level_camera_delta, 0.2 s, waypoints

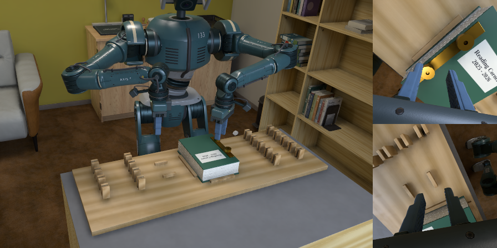R -65 619 1087, 0 100 -1, -17 1 98, 31. L 172 664 1152, 0 100 0, -49 1 -87, 38. Base. Camera 1609, 3 48 88, 100 -6 0

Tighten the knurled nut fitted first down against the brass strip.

R501500500 L513500473499408499500 B499499500
